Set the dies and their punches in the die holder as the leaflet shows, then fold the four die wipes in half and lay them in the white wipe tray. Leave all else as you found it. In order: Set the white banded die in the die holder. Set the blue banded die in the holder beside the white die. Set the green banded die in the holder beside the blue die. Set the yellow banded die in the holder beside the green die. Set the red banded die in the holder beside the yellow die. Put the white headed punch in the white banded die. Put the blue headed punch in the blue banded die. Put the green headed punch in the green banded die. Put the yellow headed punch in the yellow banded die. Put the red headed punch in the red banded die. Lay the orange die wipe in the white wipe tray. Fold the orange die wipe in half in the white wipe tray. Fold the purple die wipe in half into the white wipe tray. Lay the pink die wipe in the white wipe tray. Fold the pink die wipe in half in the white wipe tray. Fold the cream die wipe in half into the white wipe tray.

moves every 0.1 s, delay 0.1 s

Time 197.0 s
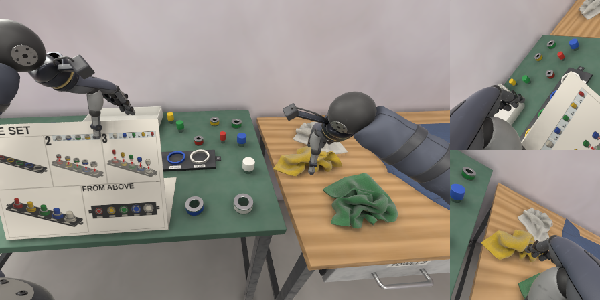C539 R562592356500600500533500594096t515488623i521606624m504606625r487607622l472604602e610564277 L432566362500600500467500406096t515512623i521394624m504394625r487393622l472396602e377564293 E519540

hold
E510499
E535496
E568492
E597489
E609488
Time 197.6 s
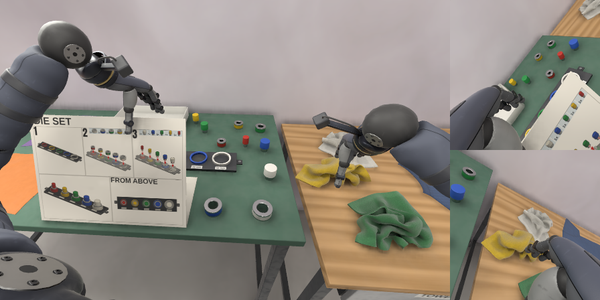C538 R590592338500600500555500584096t515488623i521606624m504606625r487607622l472604602e618565250 L464567374500600500445500416096t515512623i521394624m504394625r487393622l472396602e395564320 E532538

E602489
E576492
hold
hold
hold
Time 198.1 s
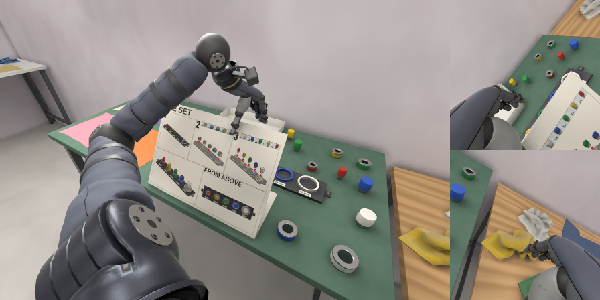C535 R624593296500600500582500557096t515488623i521606624m504606625r487607622l472604602e617566204 L521568376500600500418500443096t515512623i521394624m504394625r487393622l472396602e436565352 E555536

hold
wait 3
L500499500
R500501500e500499499 L500496500e500497500
Re500497499 L500493500e500492500
Re499495498 L500489499e500489500
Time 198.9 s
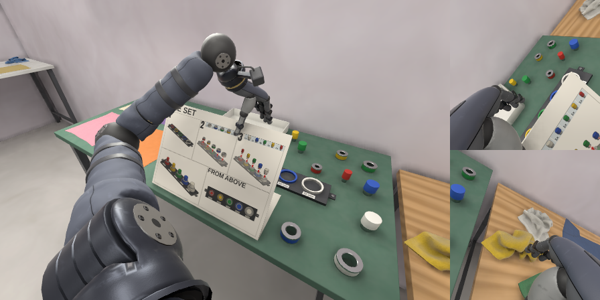C535 R624594295500600500582500557096t515488623i521606624m504606625r487607622l472604602e616566203 L522567376500600500418500443096t515512623i521394624m504394625r487393622l472396602e437564353 E555536

Re499493498 L500486499e500486500
Re499491497 L500483500e500483500
Re499491497 L500482500e500482500
Re499491497 L500481500e500481500
Re498492497 L500481500e500481500
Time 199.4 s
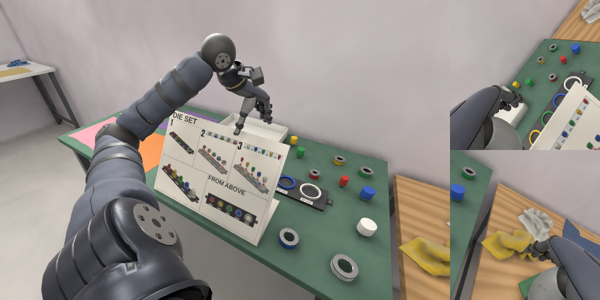C535 R624603295500600500582500557096t515488623i521606624m504606625r487607622l472604602e616570202 L522567376500600500418500443096t515512623i521394624m504394625r487393622l472396602e437564353 E555536

Re498490498 L500482500e500481500
Re499491498 L500484499e500483500
R500499499e499493498 L500486499e500486500
Re499494499 L500489500e500490500
L500493500e501493500
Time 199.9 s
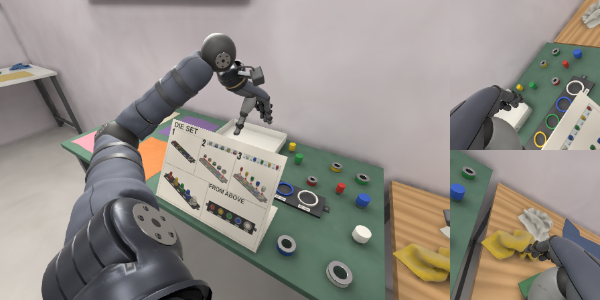C535 R624611295500600500582500557096t515488623i521606624m504606625r487607622l472604602e615574201 L522567376500600500418500443096t515512623i521394624m504394625r487393622l472396602e437564353 E555536

R500500500
hold
hold
hold
hold
Rr500499500
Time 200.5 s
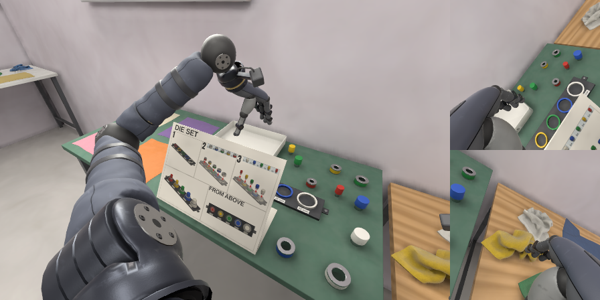C535 R624613295500600500582500557096t515488623i521606624m504606625r487607622l472604602e615575201 L522568376500600500418500443096t515512623i521394624m504394625r487393622l472396602e437565353 E555536

Ri501500500m501500500r500480501l501492504
Ri502500500m502500500r501448487l503463506
Rr502437457l507439486
Ri502500500r502456447l507444457
Rr502484459l505472452
Rr501498486l501496470
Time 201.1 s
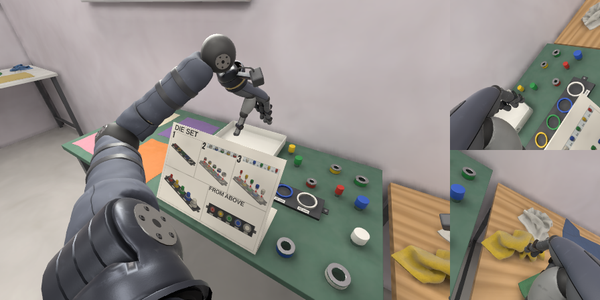C535 R624613295500600500582500557096t515488623i523605624m506606625r489540577l480538579e615575201 L522568376500600500418500443096t515512623i521394624m504394625r487393622l472396602e437565353 E555536

Rr500500498l500501493
R500500500r500500498l500500498
R499500500500499500500r500501496
R497501501500497500500t500501500m500499500
R494502502500494500500
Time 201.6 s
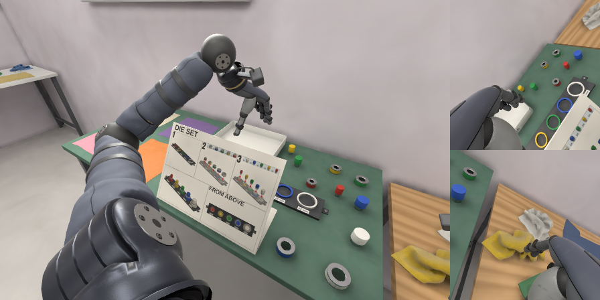C535 R624613295500600500581500558096t515488623i524605624m506606625r490540566l479539560e615575200 L522568376500600500418500443096t515512623i521394624m504394625r487393622l472396602e437565353 E555536

R491503502500491500500i500499500
R488504503500487500500m500499500
R485505504500485500500t500501501i500499501m500498500
R484506505500484500500
R485506505500484500500t500502501i500498501m500498500
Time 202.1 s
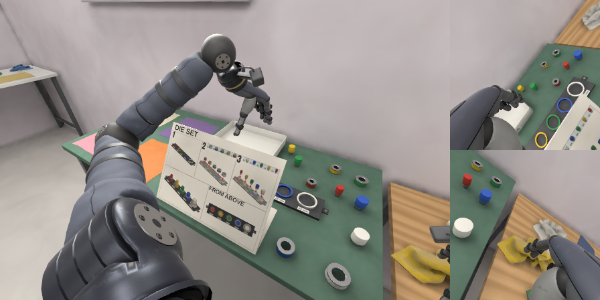C535 R617616297500600500564500576096t515489623i524604625m506604625r490541566l479539560e615577199 L522568376500600500418500443096t515512623i521394624m504394625r487393622l472396602e437565353 E555536

R485506505500484501500
R485505504501484501500t500502501i500498501
R485505504501484500500m500499500
R484505505500484500500
R484506505500483500500t500506501i500498500m500497500r500500499l500500499
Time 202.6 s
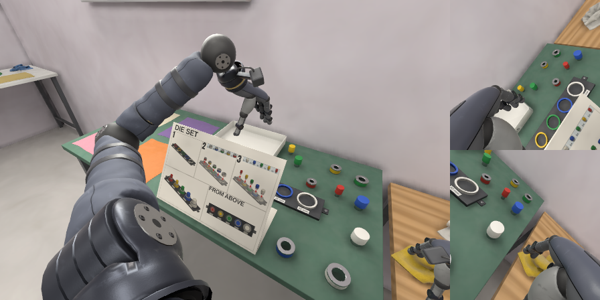C535 R608619300500600500538500593095t515492624i524601626m506603625r490541566l479539560e615579198 L522568376500600500418500443096t515512623i521394624m504394625r487393622l472396602e437565353 E555536

R484506505500483500500t500502500i500499500r500499500
R485506504500484500500t500505501m500497500r500500499e500499502
R485505504500484500500t500512502i500499501m500494501r500500497l501501498
R485505505500484501500t500501500i500504499m500499500r500500501l501500500
R484505505500484501500t500505500i500503499m500497500r500500499l501500500
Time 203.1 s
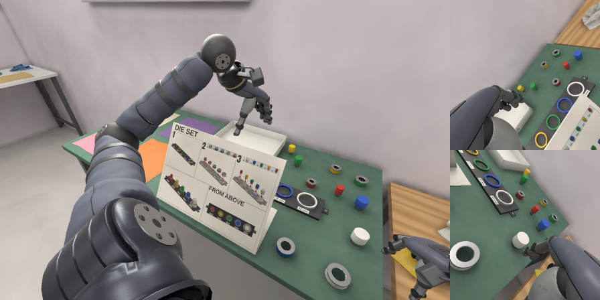C535 R600622303500600500507500600080t515502626i523597627m506597626r490540564l479539558e614579200 L522568376500600500418500443096t515512623i521394624m504394625r487393622l472396602e437565353 E555536

R484506505500484500500t500493498i500503498m501501499r500500502l500500501
R485506505501484500500t500499500i500501500m500497500
R485505505500484500500t500509501i500496501m500494500r500500498l500501498
R484505505500484500500t500499499i500497499m500499500r500500501l500500501
R484505505500484500500t500502500i500498500m500499500r499500500l500500501
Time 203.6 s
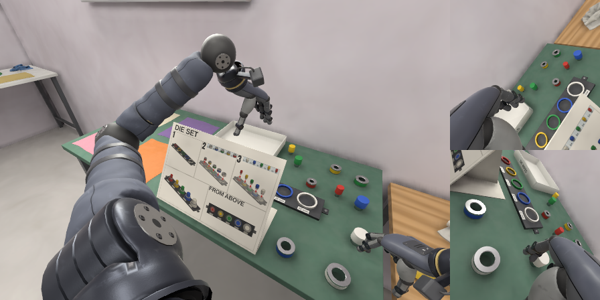C535 R591625306500600500476500597075t515504626i523596627m506593625r490540564l479540558e613580205 L522568376500600500418500443096t515512623i521394624m504394625r487393622l472396602e437565353 E555536

R484505504500484501500t500494499i500505498m500503500r500500502
R485505504500484500500t500498499i500503499m500501500
R485505505500484500500i500498499
R484506505500484500500i500496500m500499500
R485506505500484500500t500502500i500499500m500498500e495501513
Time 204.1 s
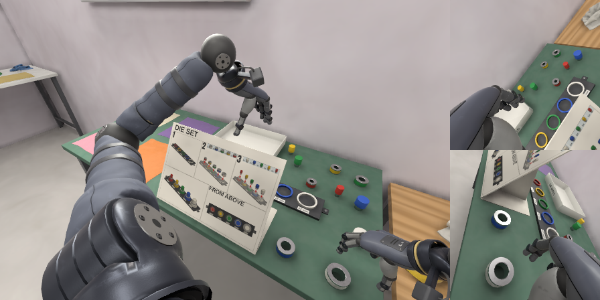C535 R582628309500600500447500585082t515499624i523596625m506595625r490540566l479539560e610583211 L522568376500600500418500443096t515512623i521394624m504394625r487393622l472396602e437565353 E555536

R487505504500487500500t500501500i500498500m500499500
R490503503500490500500
R493502501500493501500t500499500
R496501501500496501500
hold
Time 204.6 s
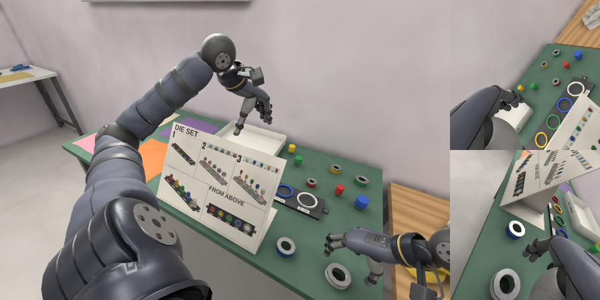C535 R578630310500600500433500574080t515500624i523594625m506594625r490540566l479539560e608583216 L522567376500600500418500443096t515512623i521394624m504394625r487393622l472396602e437565353 E555536

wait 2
R500501499
R500503499
R500507500
R500510500
R500514500
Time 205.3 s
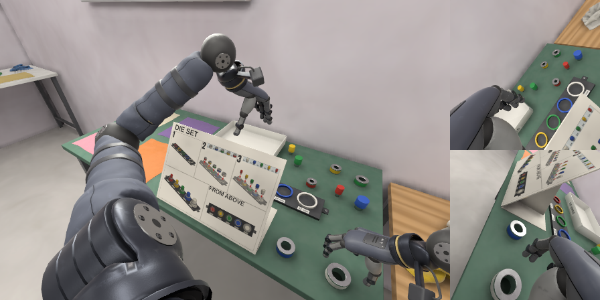C535 R577632310500600500433500574080t515499624i523594625m506594625r490540566l479539560e607585216 L522567376500600500418500443096t515512623i521394624m504394625r487393622l472396602e437565353 E555536

R501517500
R501518500
R500517500
R500514500
R500511499501499499500
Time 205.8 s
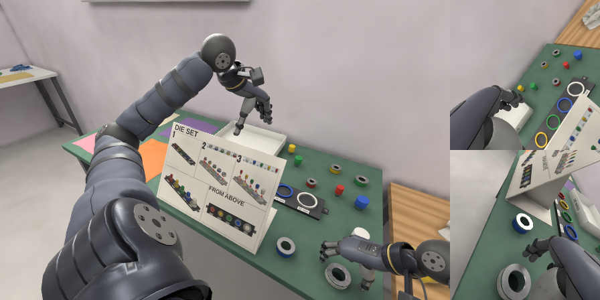C535 R578641310500600500433500574080t515499624i523594625m506594625r490540566l479539560e605589216 L522567376500600500418500443096t515512623i521394624m504394625r487393622l472396602e437565353 E555536

R500507499
R501505500500500500500
hold
hold
hold
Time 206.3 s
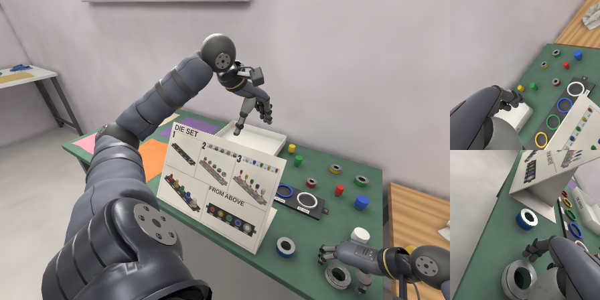C535 R578644310500600500433500574080t515499624i523594625m506594625r490540566l479539560e605590216 L522567376500600500418500443096t515512623i521394624m504394625r487393622l472396602e437565352 E555536

Rt500506500i500495500m500495500
hold
Rt500506500i500495500m500495500
Rt500506500i500495500m500495500
Rt500506500i500495500m500495500
Rt500505500i500495500m500495500
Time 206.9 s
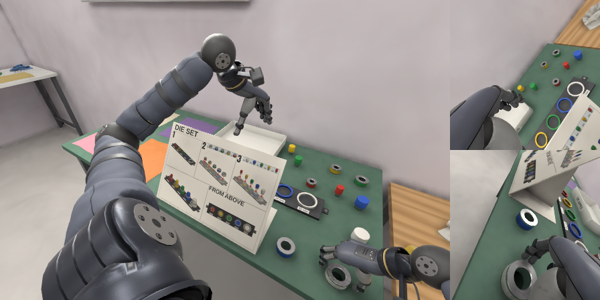C535 R578644310500600500433500574065t515507624i523587625m506587625r490540566l479539560e605590216 L522567376500600500418500443096t515512623i521394624m504394625r487393622l472396602e437565353 E555536

Rt500505500i500495500m500495500
Rt500505500i500495500m500495500
Ri500495500m500495500
Rt500504500i501500500m501500500
R500500499i500498500m500498500
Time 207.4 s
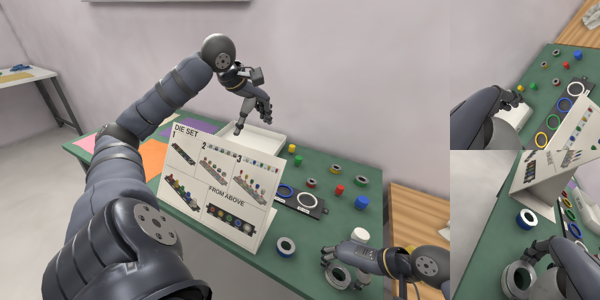C535 R578644310500600500433500574054t515513624i524582625m506582626r490540566l479539560e605590216 L522567376500600500418500443096t515512623i521394624m504394625r487393622l472396602e437565352 E555536

Rt500512499i500494500m500494499r500500497l500500498
Rt501520497i499489499m500489498l501500497
Rt501521497i499489499r500500497
Rt501522496i499488498m500487497r500500497l501501497
Rr500500497
Ri499488499r500500497l500500498
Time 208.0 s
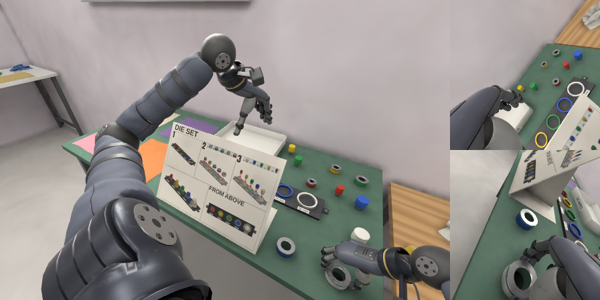C535 R578644310500600500433500574051t515515624i524581625m506581625r490540562l479540556e605590216 L522567376500600500418500443096t515512623i521394624m504394625r487393622l472396602e437565352 E555536

Rr500500497l500500498
hold
R500498500t502521496r500501497l500501498
R500496500
R500491500
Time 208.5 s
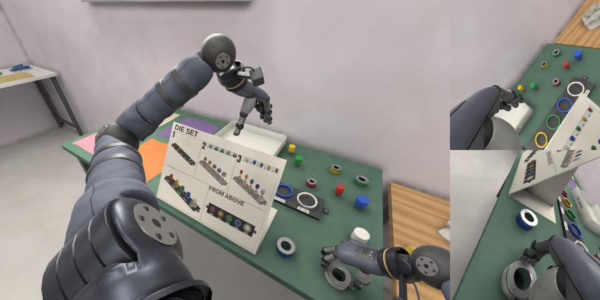C535 R578644310500600500433500574051t515515624i524580626m506581625r490541558l479541553e605590216 L522567376500600500418500443096t515512623i521394624m504394625r487393622l472396602e437565352 E555536

R500484500t502522496r499501499l500501498
R500478501e505487503
R500472504e505484505
R500474511r500501499e501486512
R501481521500499500500
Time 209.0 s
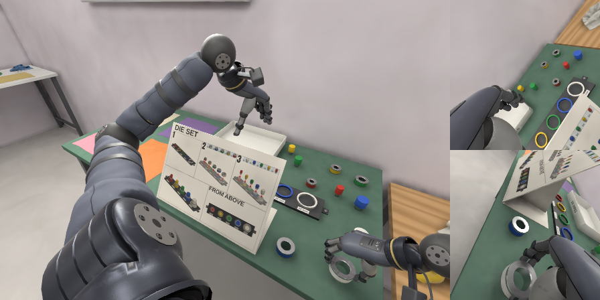C535 R578633313500600500433500574051t516515624i524580626m506580625r490542557l478542551e606584219 L522568376500600500418500443096t515512623i521394624m504394625r487393622l472396602e437565353 E555536

R501489527500498500500
R501494530500497500500
R501497527
R501498522500498500500
R501499515
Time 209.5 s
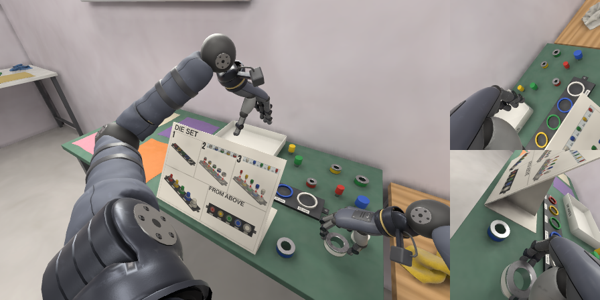C535 R579630327500600499429500571051t516515624i524580626m506580625r490542556l478542551e599581233 L522568376500600500418500443096t515512623i521394624m504394625r487393622l472396602e437565352 E555536

R500499510e494493511
R500499505e498494505
Re500497502
hold
R500498500
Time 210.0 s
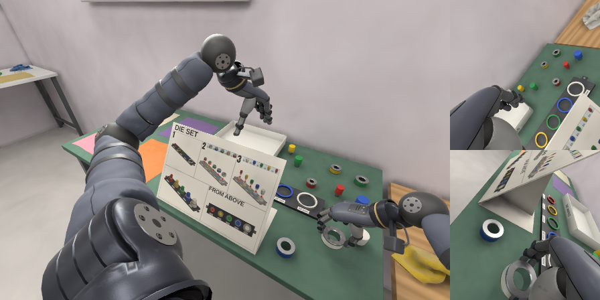C535 R579630330500600500429500571051t516515624i524580626m506580625r490542556l478542551e597579237 L522568376500600500418500443096t515512623i521394624m504394625r487393622l472396602e437565352 E555536

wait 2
R500499499
R501499498 B500500501
L499499500 B500500502
R501498499 L497499500 B500500504
R501498498 L496500500500499500500 B500500505
